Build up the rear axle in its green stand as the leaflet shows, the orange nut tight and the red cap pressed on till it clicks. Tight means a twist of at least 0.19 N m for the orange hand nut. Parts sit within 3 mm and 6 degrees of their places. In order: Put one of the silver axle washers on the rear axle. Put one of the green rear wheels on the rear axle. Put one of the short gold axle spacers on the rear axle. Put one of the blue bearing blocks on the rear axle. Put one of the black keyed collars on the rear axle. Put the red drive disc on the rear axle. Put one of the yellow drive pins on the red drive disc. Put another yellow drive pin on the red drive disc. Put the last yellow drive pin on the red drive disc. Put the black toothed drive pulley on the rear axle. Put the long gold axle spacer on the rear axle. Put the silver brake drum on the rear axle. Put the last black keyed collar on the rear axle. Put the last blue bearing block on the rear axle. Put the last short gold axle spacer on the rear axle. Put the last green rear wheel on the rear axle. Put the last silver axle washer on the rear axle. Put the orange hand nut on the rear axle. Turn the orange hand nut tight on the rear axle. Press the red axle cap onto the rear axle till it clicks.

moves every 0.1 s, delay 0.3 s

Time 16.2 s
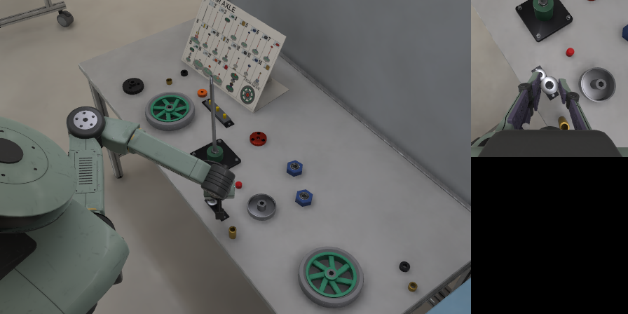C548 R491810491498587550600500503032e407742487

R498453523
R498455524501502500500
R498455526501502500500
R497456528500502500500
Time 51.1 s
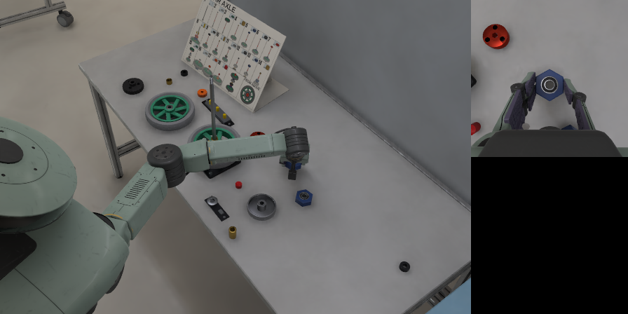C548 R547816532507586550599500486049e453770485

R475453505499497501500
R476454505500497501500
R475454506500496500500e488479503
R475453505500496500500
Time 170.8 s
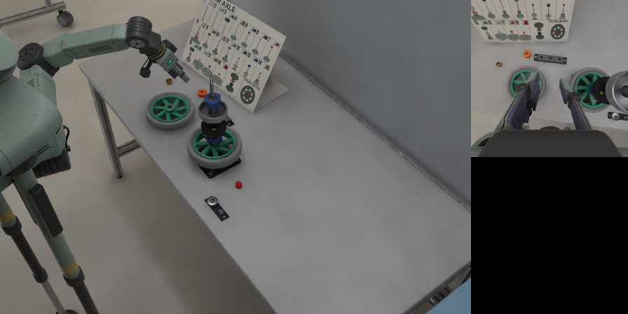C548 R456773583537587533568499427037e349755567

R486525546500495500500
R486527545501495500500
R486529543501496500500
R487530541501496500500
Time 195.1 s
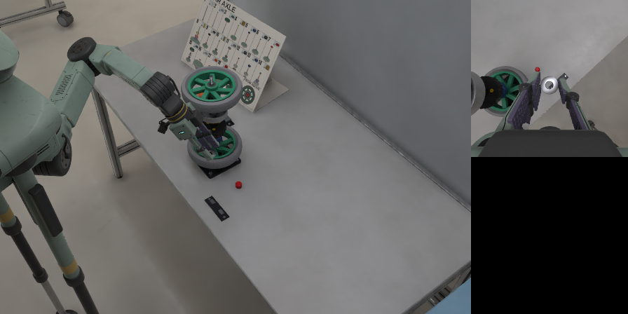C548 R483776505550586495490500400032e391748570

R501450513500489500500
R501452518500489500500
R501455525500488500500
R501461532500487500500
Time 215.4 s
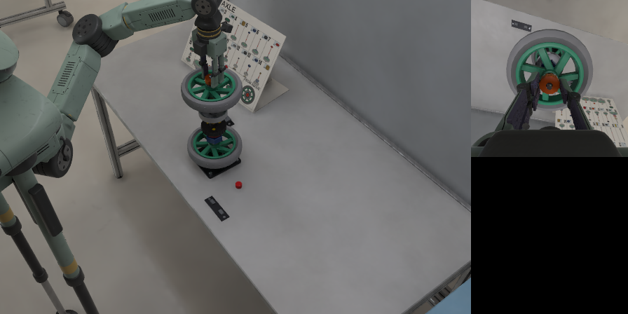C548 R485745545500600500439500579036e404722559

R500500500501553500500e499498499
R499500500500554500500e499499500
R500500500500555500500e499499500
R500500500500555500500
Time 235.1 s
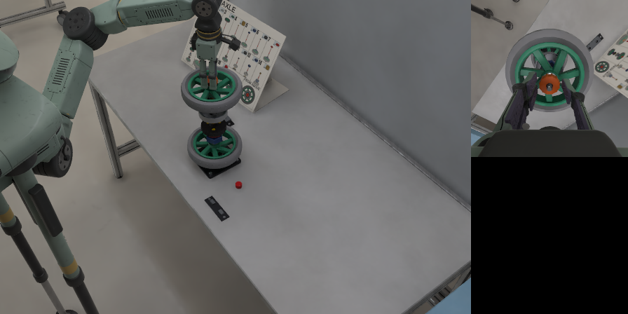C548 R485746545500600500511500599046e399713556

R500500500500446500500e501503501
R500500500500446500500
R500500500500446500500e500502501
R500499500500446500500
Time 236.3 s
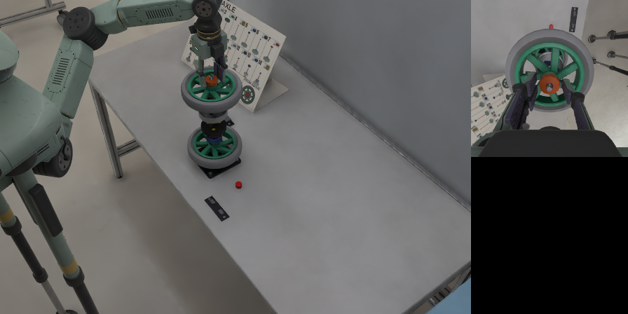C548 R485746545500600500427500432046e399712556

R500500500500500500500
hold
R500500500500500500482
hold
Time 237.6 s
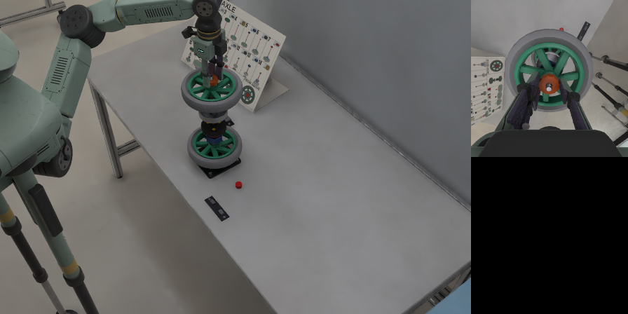C548 R484746545500600500444500417035e399711555

R500500500500552500500
R500500500500552500500e508517507
R500500500500552500500
R500500500500552500500
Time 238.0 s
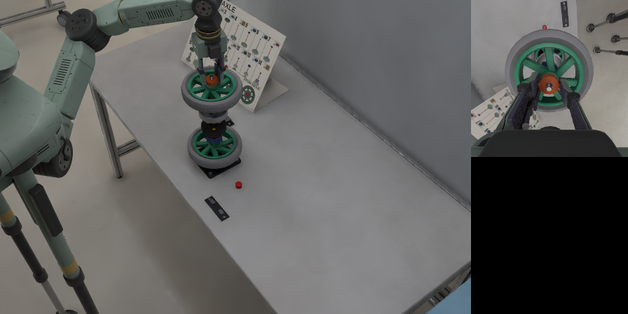C548 R484746545500600500402500478035e401718558

R500500500500553500500e501502500
R500500500500553500500
R500500500500553500500e498497499
R500500500500553500500
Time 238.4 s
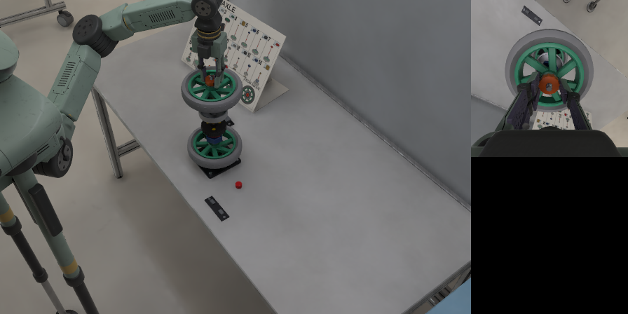C548 R485746545500600500415500553035e403722560

R500500500500553500500e501502501
R500500500500552500500e499498499
R500500500500553500500
R500500500500553500500e499498499
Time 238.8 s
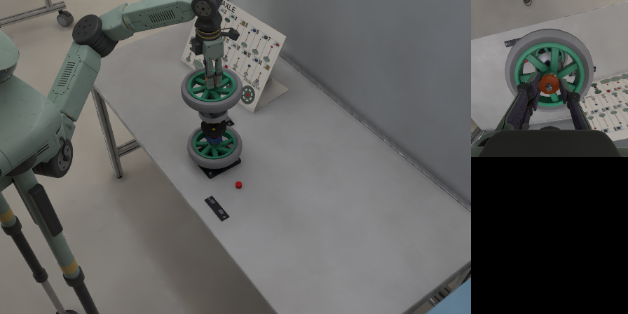C548 R484746545500600500469500595035e403722560

R500500500500552500500
R500500500500552500500e498498500
R500500500500553500500e498497499
R500500500500553500500
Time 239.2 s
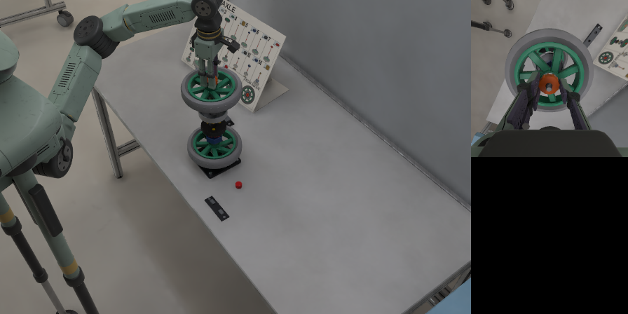C548 R485746545500600500546500589035e403722559

R500500500500553500500e500500500
R500500500500553500500
R499500500500553500500e497499500
R500500500500552500500e498497499
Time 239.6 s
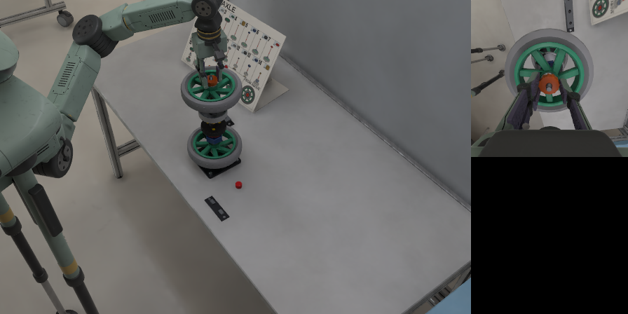C548 R484746545500600500595500531035e404723560

R500500500500553500500
R500500500500551500500e498500500
R500500500500537500500
R500500500500524500500e498499500
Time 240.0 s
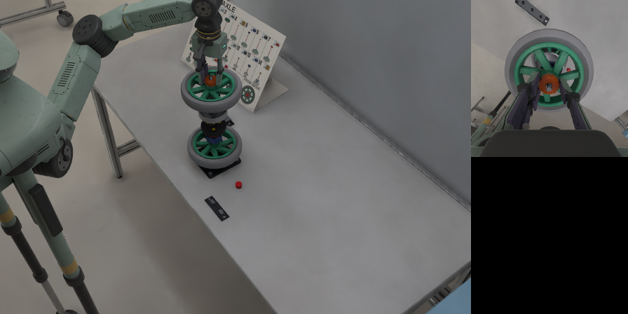C548 R484746545500600500589500455035e403722560

R500500500500519500500
R500500501500517500500
R500500500500517500500
R500500500500517500500
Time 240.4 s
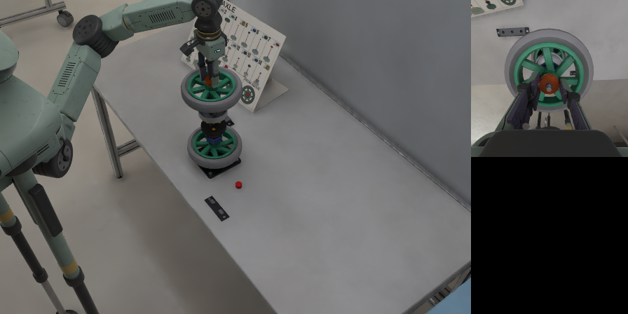C548 R485746545500600500548500412035e403722560

R500500500500517500500
R500500501500517500500
R501500501500511500500
hold
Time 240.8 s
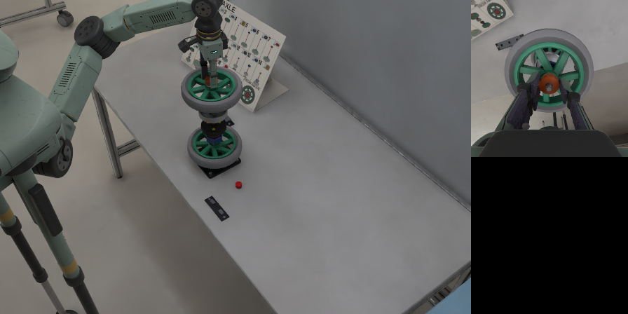C548 R484746545500600500529500404035e404723560

R501500500500502499500
hold
R500500500500502499513
hold
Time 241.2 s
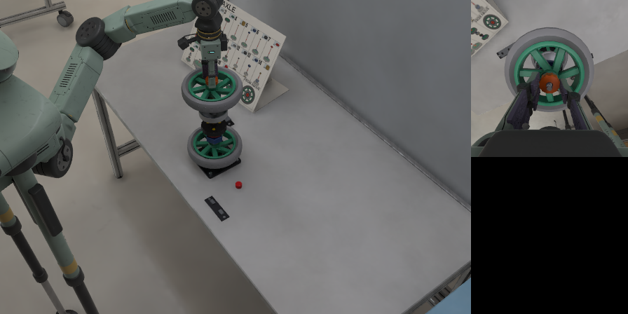C548 R484746545499600500515500401035e405724560

R501500500500501500500
hold
R500500500
hold
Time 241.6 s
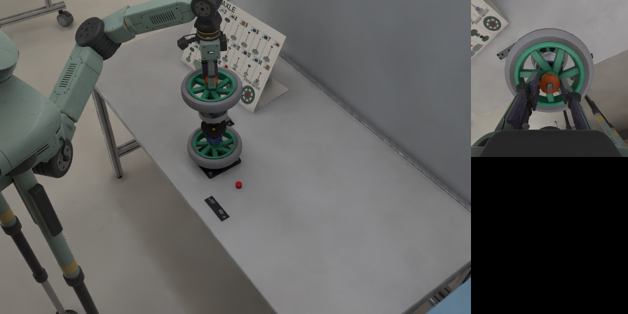C548 R484746545500600500514500401043e404725560

R498499500
R492490499
R485481498e488488498
R478481497e481486499
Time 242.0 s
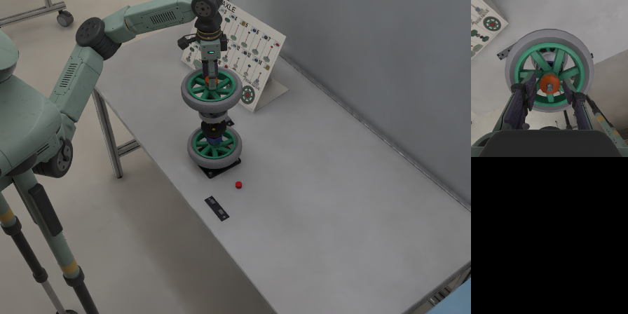C548 R484746545500600500513500401048e404725560

R476488497e479490501
R485494499
hold
R500500500
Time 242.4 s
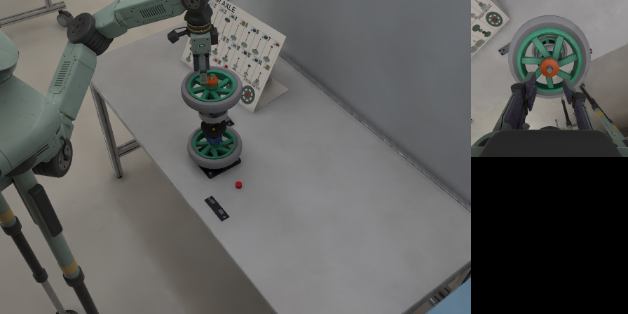C548 R476739544500600500513500401048e397720560

hold
hold
B493496500
B481489500
B468482500
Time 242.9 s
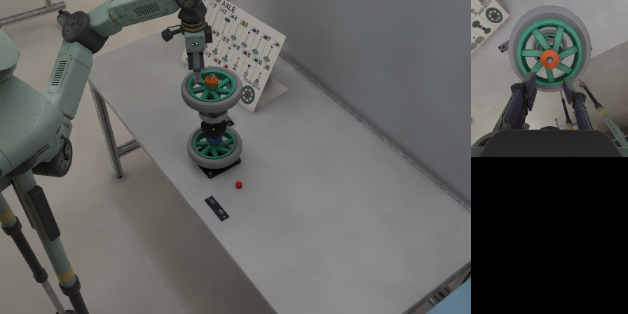C548 R475739544500600500513500401048e396719560

B457476500
B451473500
B449471500
B451472500
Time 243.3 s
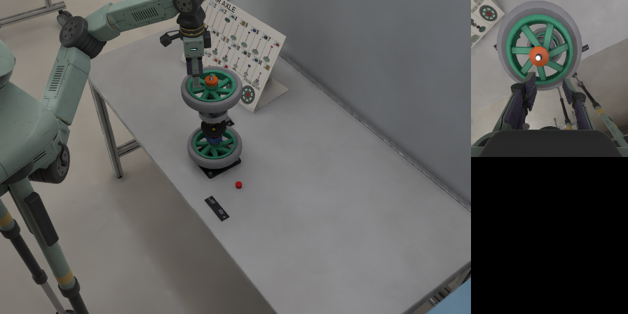C548 R473739533500600499513499401048e394720546

B455475500
B464480500
B476486500
R500502502500500500500 B489494500
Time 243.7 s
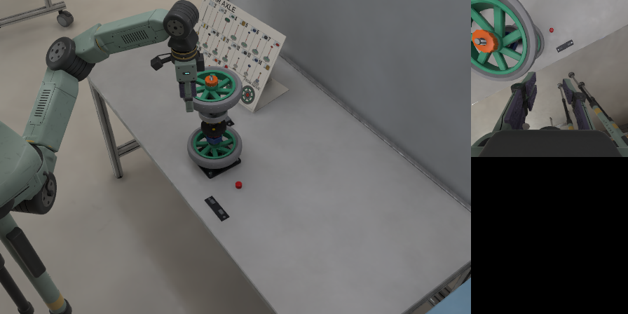C548 R471739511500600500513500401048e392720527

R500502502
hold
R500500500
hold
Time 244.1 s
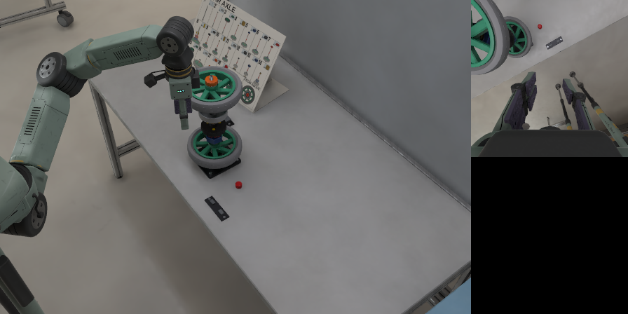C548 R469739498500600500513500401048e390720514

hold
hold
R506512504500495499487
R513525507500490498500
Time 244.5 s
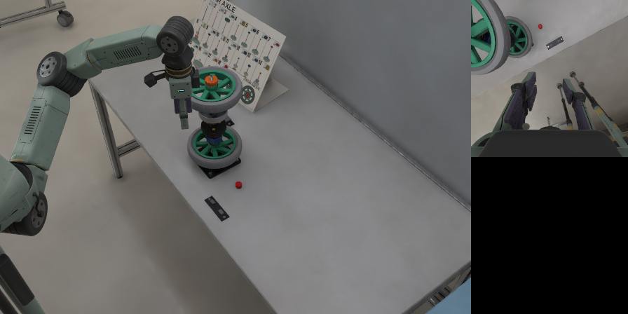C548 R469739499500600500513500401048e390720515

R518536509501486497500
R520541509501483496500
R519541509501483496500
R519542509502483496500
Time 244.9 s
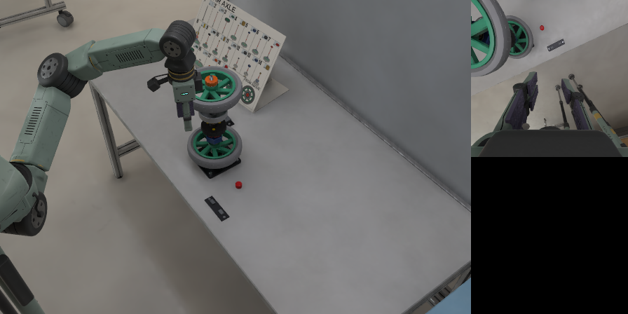C548 R471744500501600500520500402040e391722516

R520543509502483496500
R520543509502482496500
R520542509502482496500
R520542509503483496500
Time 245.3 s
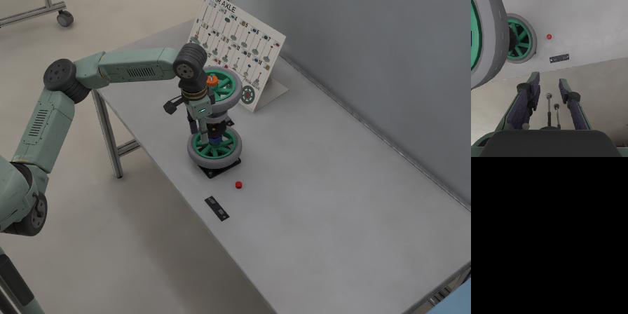C548 R481765504506600504547501412035e393731519

R520541509503483496500
R519542509503483496500
R520543509503482497500
R519542509504482497500
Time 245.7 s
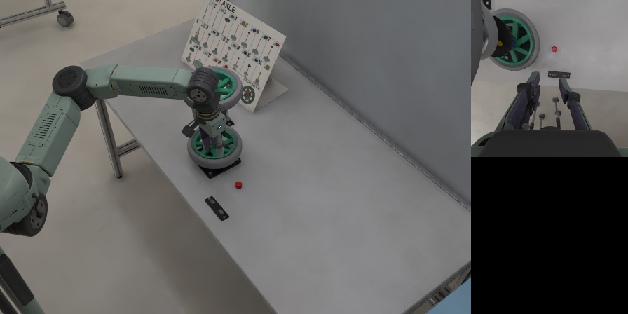C548 R489781508509599509566500425035e395736520

R519541509504483497500
R519541509504484497500
R516533507503487498500
R511524505502490499500
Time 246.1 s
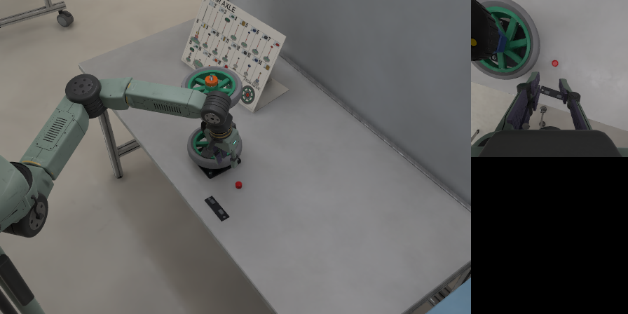C548 R498802513510598517585500448035e404745519

R506512503502494499500
hold
hold
hold
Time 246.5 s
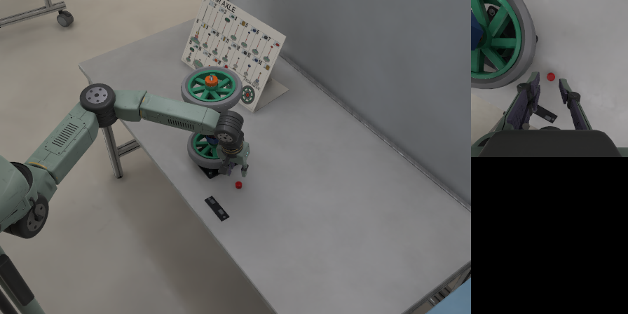C548 R504815515508597522593500464035e410749517

R500500500
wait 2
R500501501
hold
R500500500
hold
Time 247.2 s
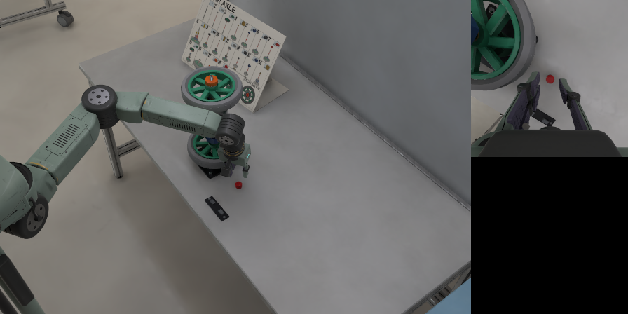C548 R504815516508597523594500465035e410749517

hold
R500510499
R500521499
R501526498
R500525498
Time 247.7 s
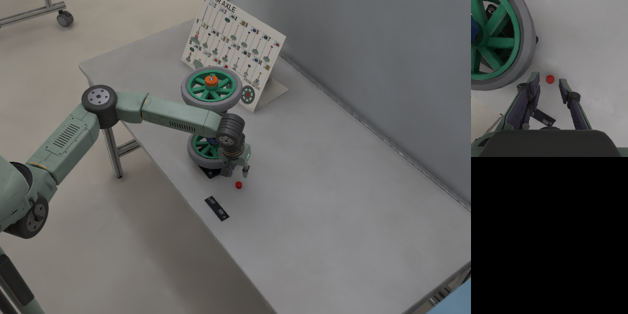C548 R504815516509597523594500465035e410749517

R500518498
R500512499
R500507499
R500504500
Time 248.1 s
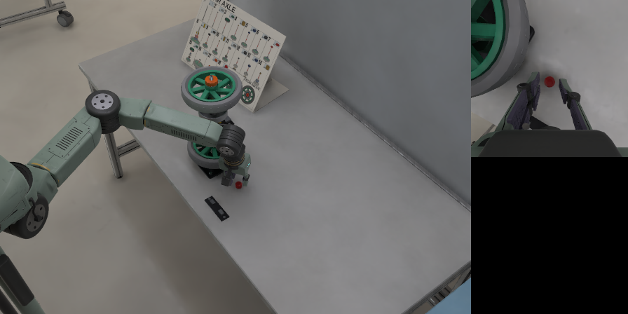C548 R504826515508597523594500465035e411754517

hold
hold
R500500500500500500476
hold
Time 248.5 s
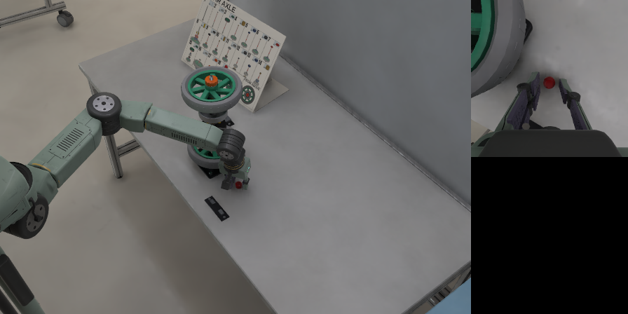C548 R504829515508597523594500465035e411756517

hold
hold
hold
hold
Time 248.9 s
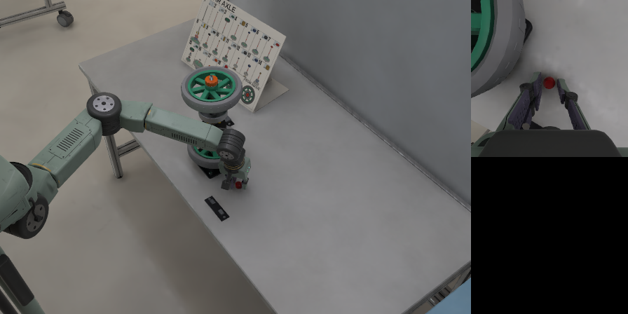C548 R504829515508597523594500465025e411756517

hold
hold
R500498500
R500487500
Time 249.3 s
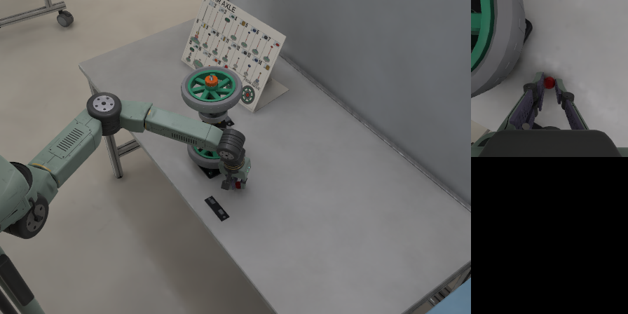C548 R504829515508597523594500465020e411756517

R500475500
R500462500499501500500
R500456500499503500500
R500452500500503500500
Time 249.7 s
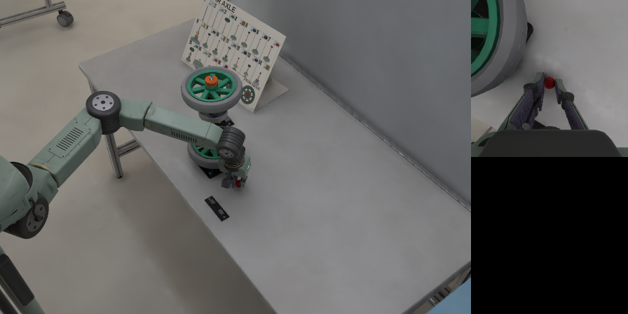C548 R504823515509597523594500465020e411753517

R500449500500503500500e499477497
R500448500500503501500e499479496
R500447500500503501500
R500449500500503500500
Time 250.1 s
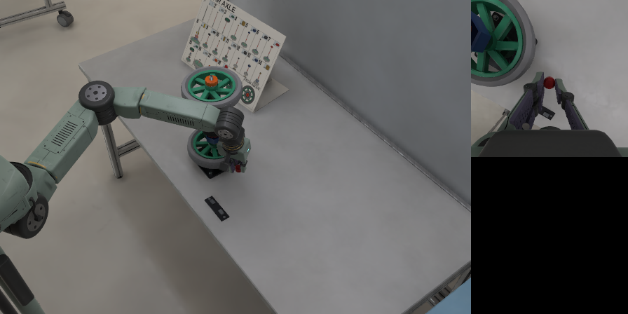C548 R504803515510597522592499461020e409743516

R500448500500503500500
R500449501500502500500
R501448500500503500500
R500449500500503500500
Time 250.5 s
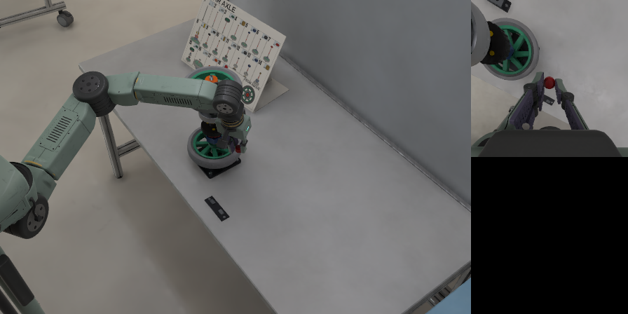C548 R504783515511597522590500457020e409736515

R499448502501503500500
R497448505501503500500
R494451509500503500500
R489454517500504501500
